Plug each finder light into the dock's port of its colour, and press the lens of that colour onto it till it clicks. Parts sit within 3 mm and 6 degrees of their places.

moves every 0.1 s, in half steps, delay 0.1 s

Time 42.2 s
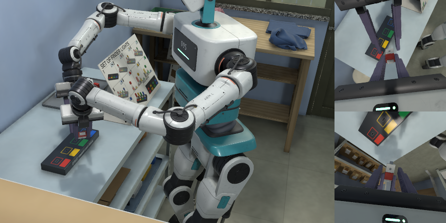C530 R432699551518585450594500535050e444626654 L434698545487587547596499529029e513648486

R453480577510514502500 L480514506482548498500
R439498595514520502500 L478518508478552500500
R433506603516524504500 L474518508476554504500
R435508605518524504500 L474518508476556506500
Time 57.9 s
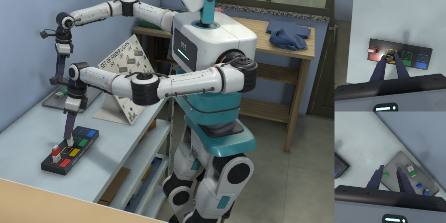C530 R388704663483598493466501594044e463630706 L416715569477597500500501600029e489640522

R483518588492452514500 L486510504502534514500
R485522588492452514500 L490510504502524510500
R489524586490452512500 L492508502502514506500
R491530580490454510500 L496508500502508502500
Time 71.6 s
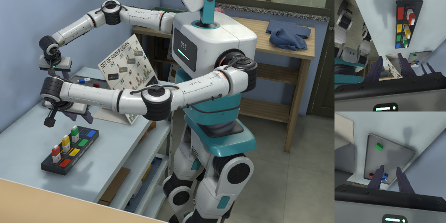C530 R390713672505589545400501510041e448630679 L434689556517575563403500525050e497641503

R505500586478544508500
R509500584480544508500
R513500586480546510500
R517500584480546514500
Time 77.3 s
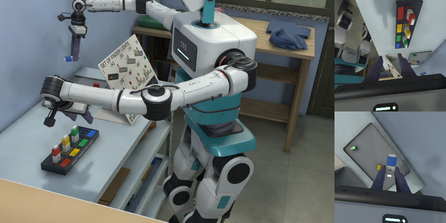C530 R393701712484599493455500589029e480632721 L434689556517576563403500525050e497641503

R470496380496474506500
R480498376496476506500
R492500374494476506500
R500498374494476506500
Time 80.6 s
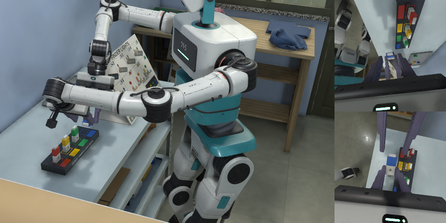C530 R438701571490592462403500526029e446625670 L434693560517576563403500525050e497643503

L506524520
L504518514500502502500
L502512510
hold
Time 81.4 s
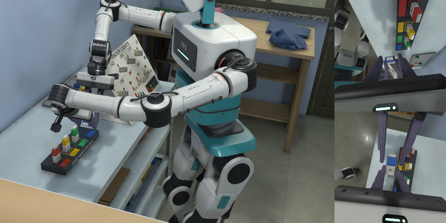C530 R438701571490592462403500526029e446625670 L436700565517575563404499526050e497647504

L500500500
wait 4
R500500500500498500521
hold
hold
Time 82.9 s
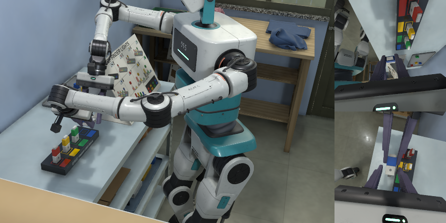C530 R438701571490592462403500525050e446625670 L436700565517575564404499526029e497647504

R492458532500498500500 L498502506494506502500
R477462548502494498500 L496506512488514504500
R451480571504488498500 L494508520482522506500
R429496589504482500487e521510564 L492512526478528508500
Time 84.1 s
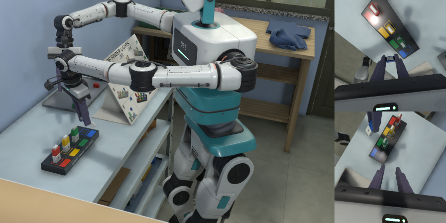C530 R404695622504594467401501490037e456629696 L430707581514599510441500580029e486636537

R451514613506470502500 L488516538484546534500e500482502
R454514615506470502500 L488518538488546534500e500484494
R464516618508468504500 L488518538492544534500e502488486
R472516620508466504500 L486518538496544536500
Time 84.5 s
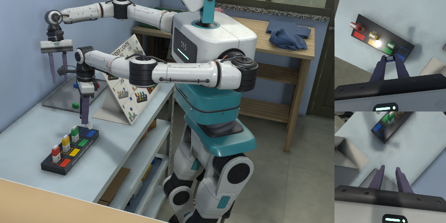C530 R394697644509595471404500471037e456631696 L428710589492600497468500595029e486633538

R484516622508466504500 L486516538498546538500
R496516622508464504500 L488516538500544536500
R510516622508464504500 L490516534502540532500
R522518618508464506500 L492514530504534526500
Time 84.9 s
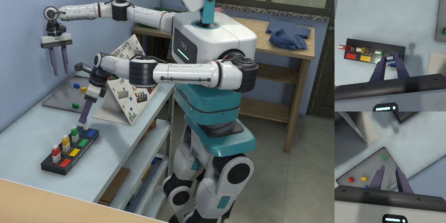C530 R390701670513597478414500448037e455633696 L425714597464593501502500600029e487632534

R539520613508462506500 L494510522506528520500
R551520609506462506500e549496561 L496508516506520516500
R565520601506464504500 L496508510504512510500
R575522593504466504500 L498508506502506504500
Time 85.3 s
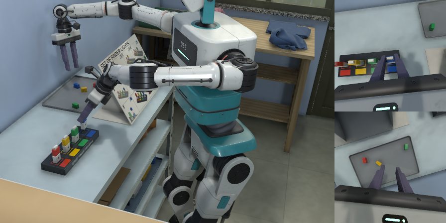C530 R398705698514598487435500424037e463633707 L423717603448584515527499596029e487634529

R583526587504468504500 L498506502500502502500
R583532577504470504500 L500502500
R559550549502480504500
R530568522500492500500
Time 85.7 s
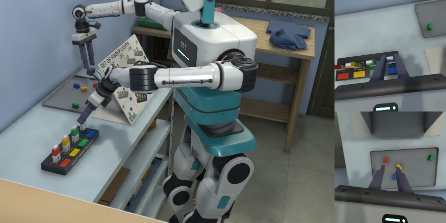C530 R413710716513599493453500412037e481634722 L422719604447583517530499595029e487635529

R510568506500498498500
R500554502
R500536500
R500522500
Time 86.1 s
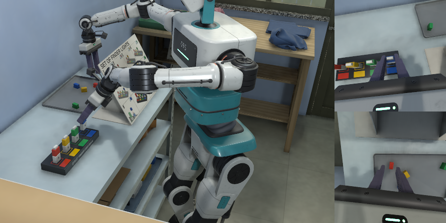C530 R419725720513599495459500409037e482636722 L422719604447583517530500595029e487635529

R500510500
R500504500
hold
hold
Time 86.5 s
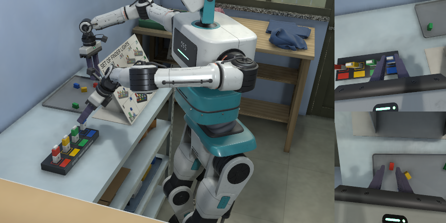C530 R419728720513599494459500409037e482637722 L423719604447583517530500595029e487635529

L500506500500502500500
L498512500498504500500
L498512500
L500512502
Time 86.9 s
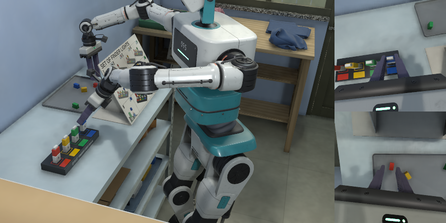C530 R419728720513599495459500409037e482637722 L422720604447583517531500595029e487635529

L502512500
L500516500
L500522498
L500528500
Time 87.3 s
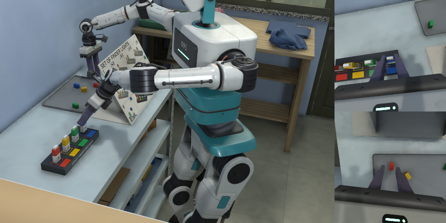C530 R419728720513599495459500409037e482637722 L422722604447583517532501595029e487636530

hold
hold
L500510498
L500504498
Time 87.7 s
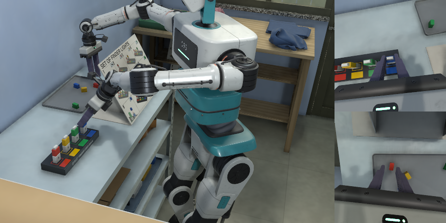C530 R419728720513599495459500409037e482637722 L422723604446583517531500595029e487637530

R498500500 L500502500
hold
hold
hold
L500502500500500498517
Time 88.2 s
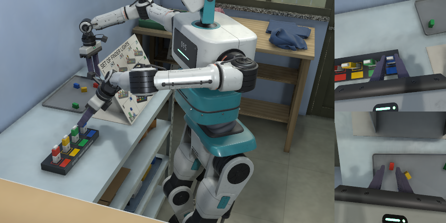C530 R419728720513599495459500409037e482637722 L422723604447583517532500595029e487637530

hold
hold
hold
hold
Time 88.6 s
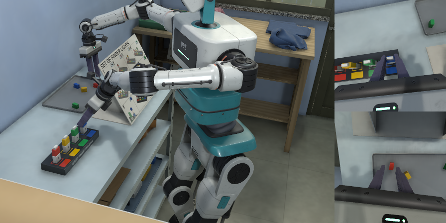C530 R419728720513599494459500409037e482637722 L422723604447583517532500595029e487637530

hold
hold
hold
R502506494500498500500 L500490500
R502514488500496502500 L500478500
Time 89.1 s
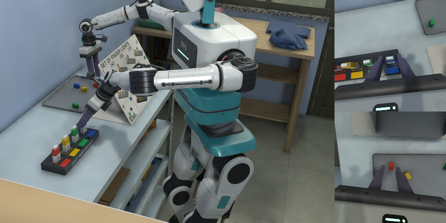C530 R419728720513599495459500409037e482637722 L422723604448583517532500595046e487637530

R502528490 L498466498
R502538496 L500462500
R500536500 L500466500
R500528500 L500476500
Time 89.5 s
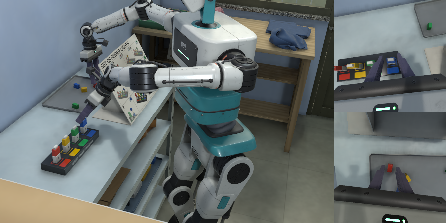C530 R420734719512599495461500408037e481638721 L422717604447583517532500595046e487633529

R500520500 L500486500
R500512500
R500506500
hold
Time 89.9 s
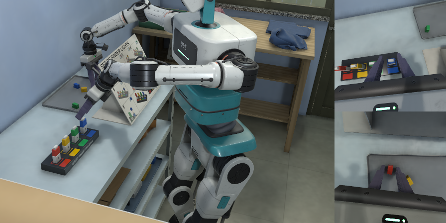C530 R420738719512599495461500408037e479639720 L422713604448583517532500595046e487631528

hold
R498500500500500500471
hold
R500500500
hold
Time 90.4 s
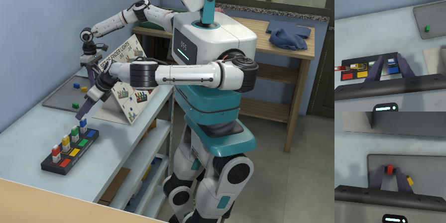C530 R419739719512599495461500408037e479639720 L422713604448583517532500595046e487631528

hold
hold
hold
hold
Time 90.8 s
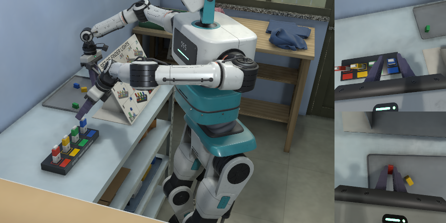C530 R420739719512599495461500408016e479639720 L422713604448583517532500595046e487631528

R500482500 L506494488500492500500
R500460500 L516488474500484498500
R500434498 L525480456498476496500
R498418496 L533476442498468496500
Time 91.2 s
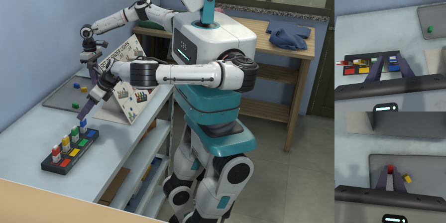C530 R419733719512599495461500408016e481638721 L425711600447584513524500597046e488630527

R486414478500506498500 L541472431500458494500
R471422456500514498500 L549468419500452492500
R453448425500522498500e460486475 L551466413500450492500e510482480
R443474403500528500500 L551466413500450492500e518468462
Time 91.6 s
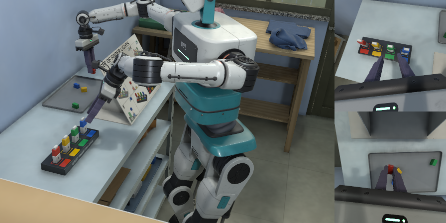C530 R416717714512599494456500410016e482636722 L433706587449586499496499600046e490624520

R441486391500532500500 L551466413502450490500
R449494387500534500500 L551466413502448490500
R454496385500532502500 L551466413502448492500
R458496383498532502500 L551466415502450492500
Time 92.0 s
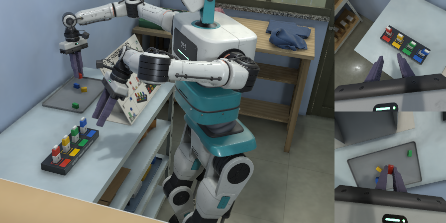C530 R403712688511599492434501425016e469633713 L445697565459589480455499589046e495617511

R464498382498532500500 L551466415504450492500
R468500382500532500500 L553466415504448492500
R474500380500532502500 L551466413504448492500
R480500380498532502500 L551468415504450494500
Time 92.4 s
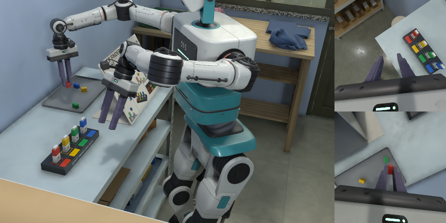C530 R396712665509599490420501440016e459633701 L455690549471591471428499570046e502613500

R486500378498532502500 L545470425504456496500
R490500378500532500500 L539474437504462496500
R496500378500532500500 L531480450504470496500
R500500378500532502500e475492432 L522486462504478496500
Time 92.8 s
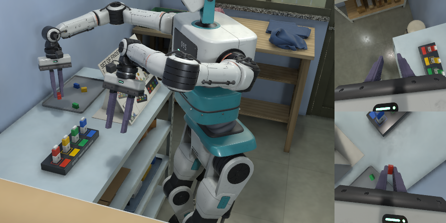C530 R392712635505599488407501465016e451633687 L466683531485593467408499540046e512611489

R506500378498530502500 L514490474502486498500
R510498378498530500500 L508494484500490500500
R514500378500530500500 L504498494
R518500378500530502500
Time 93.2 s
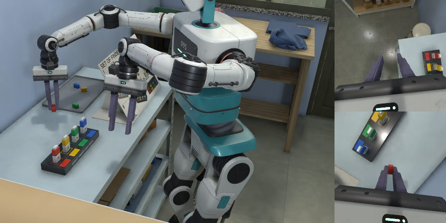C530 R394712611503599487401500484016e446633671 L468681526489594468405500531046e517610485

R524500378500530502500
R526500380498528500500
R530500380498528500500
R532500382500526502500
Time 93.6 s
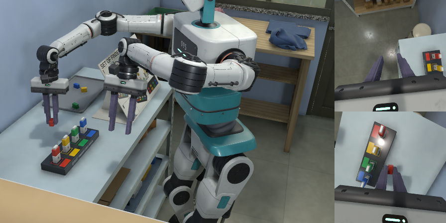C530 R399712582499599487400501509016e444633652 L469681526489594467405500530046e517610486

R531500394500524502500
R529500412498520502500
R523500432498516502500
R517502450500512500500
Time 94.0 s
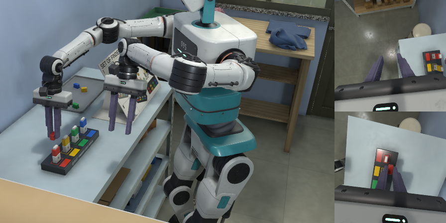C530 R406712560496599487403500526016e447634633 L469681526489594467405500530046e517610486

R510504468
R506506484498502500500
R502504494
hold
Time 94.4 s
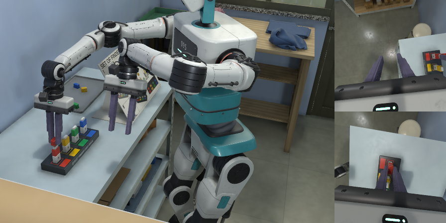C530 R408713554496599487405500530016e450635626 L468681526489594467405500530046e517610486

hold
R500506498502500500500
R500510498
R502512500
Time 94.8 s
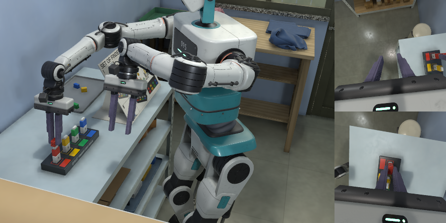C530 R408714553496599488405500530016e450636625 L469681526489594467405500530046e517610486

R500512500
R500512500
R500514500
R500520500
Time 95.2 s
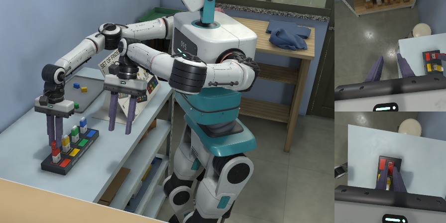C530 R408716553496599488405500530016e451637624 L468681526489594467405500530046e517610486

R500522500
R500524500
L498502498
R500514500
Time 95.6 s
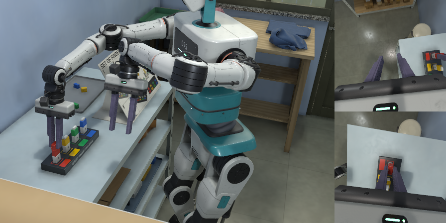C530 R408717553496599487405500531016e451638624 L469681526489594467405500530046e517610486

R500506500
R500504500
hold
hold
R500504500500500500517
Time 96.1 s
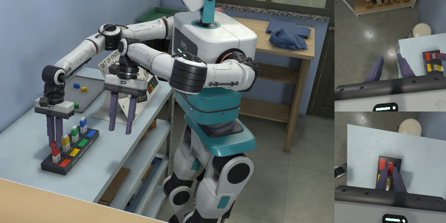C530 R408717553496599488405500530016e451638624 L469681526489594467405500530046e517610485

hold
hold
hold
hold
hold
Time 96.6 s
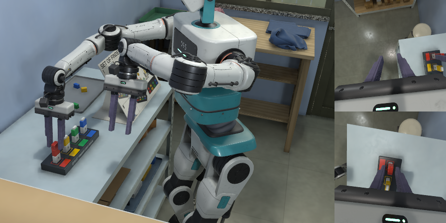C530 R408718553496599488405500531033e451638624 L469681526489594467405500530046e517610485

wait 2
R500480500
R500462504
R492458524500504500500
R483464550502508500500e483468548
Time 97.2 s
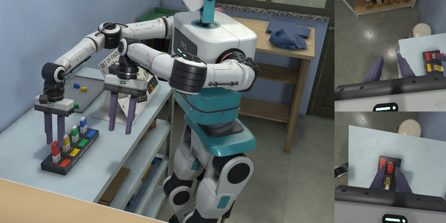C530 R408713554496599487405500530033e450636625 L469681526489594467405500530046e517610485

R475476582500512498500e475470574
R469488606500516498504
R466496618500520500500
R468500620500520500500
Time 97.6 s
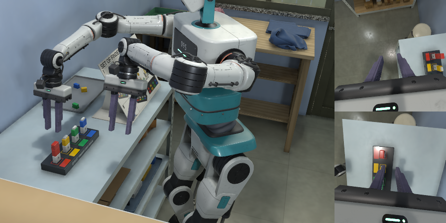C530 R403708570495599488408500539033e445629641 L469681526489594467405500530046e517610485

R472498620500520498500
R476498622500520498500
R478500622500520498500
R480500622502520500500
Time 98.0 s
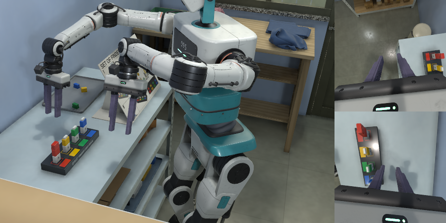C530 R397707597493599488415500553037e445628664 L469681526489594467405500530046e517610485

R484500622502520500500e523492584
R490500622500522498500e529494584
R494500622500522498500e533498580
R496500622502522500500e537500576
